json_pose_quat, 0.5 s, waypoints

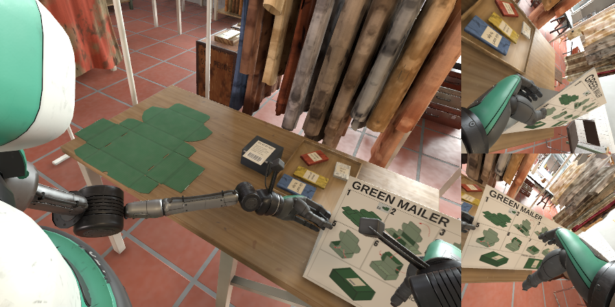R 481 -331 264, 20 -5 -98, 96 -19 20, 96, tips 15 -12 123, 21 106 124, 4 106 125, -13 107 122, -28 104 102. L 578 -154 146, 14 -98 -10, -85 -18 49, 26, tips 15 -26 124, 21 -67 125, 4 -67 125, -13 -68 122, -28 -70 110. Base. Camera 86 -201 714, 59 46 -66, 66 -75 7
{"right": {"position": [0.481, -0.331, 0.264], "rotation": [0.080, 0.768, 0.632, 0.062], "gripper": 0.096, "thumb": [0.015, -0.012, 0.123], "index": [0.021, 0.106, 0.124], "middle": [0.004, 0.106, 0.125], "ring": [-0.013, 0.107, 0.122], "little": [-0.028, 0.104, 0.102]}, "left": {"position": [0.578, -0.154, 0.146], "rotation": [0.553, 0.668, -0.326, 0.377], "gripper": 0.026, "thumb": [0.015, -0.026, 0.124], "index": [0.021, -0.067, 0.125], "middle": [0.004, -0.067, 0.125], "ring": [-0.013, -0.068, 0.122], "little": [-0.028, -0.070, 0.110]}, "base": [0.000, 0.000, 0.000]}

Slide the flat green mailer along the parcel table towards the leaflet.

{"right": {"position": [0.480, -0.331, 0.265], "rotation": [0.081, 0.768, 0.632, 0.062]}, "left": {"position": [0.571, -0.116, 0.147], "rotation": [0.554, 0.667, -0.326, 0.377], "index": [0.021, -0.068, 0.125], "middle": [0.004, -0.067, 0.124], "little": [-0.028, -0.070, 0.109]}}
